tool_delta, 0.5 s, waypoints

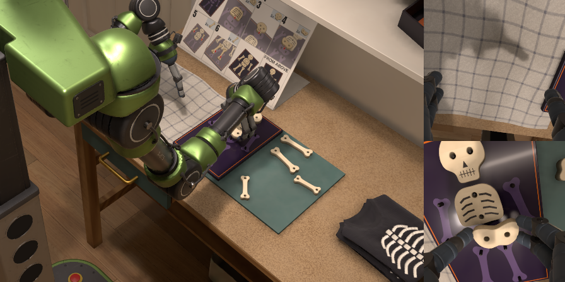R 171 1390 1336, 1 100 0, 60 0 -80, 52, tips 0 -34 145, 12 35 146, -12 34 146. L -49 1335 1460, 0 100 0, 78 0 -62, 126, tips 0 75 145, 12 -74 147, -12 -74 147. Base. Camera 2248, 5 73 68, 100 -7 0

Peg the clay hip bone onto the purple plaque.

R490485501501500497485t500512498i500489498m500490499 L500500500 B500500500
